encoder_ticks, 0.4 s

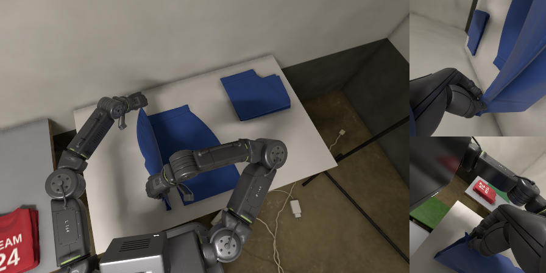R joints 103 50 -63 136 123 -70 8, 269 -58 270, -7 1 -100, 5 100 1, 0, tips 13 30 104, 18 42 105, 3 44 107, -11 38 102, -24 40 92. L joints 98 6 -97 49 108 -45 -54, 697 -55 165, 49 5 -87, -10 99 0, 0, tips 13 -33 104, 17 -46 105, 3 -42 106, -11 -39 103, -23 -39 91. Torso joints 618. Base. Camera 94 -148 1080, 38 -13 -92, -30 -95 1
3222,2619,1327,3596,3449,1247,2133,0,13,30,104,18,42,105,3,44,107,-11,38,102,-24,40,92,3162,2113,949,2607,3272,1535,1430,0,13,-33,104,17,-46,105,3,-42,106,-11,-39,103,-23,-39,91,618,0,0,2048

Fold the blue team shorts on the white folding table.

3204,2679,1353,3599,3488,1217,2082,0,20,72,75,14,16,89,5,27,97,-11,38,102,-23,40,92,3159,2080,954,2573,3267,1533,1426,0,20,-75,74,16,-21,91,5,-27,97,-10,-39,103,-24,-39,91,618,0,0,2048
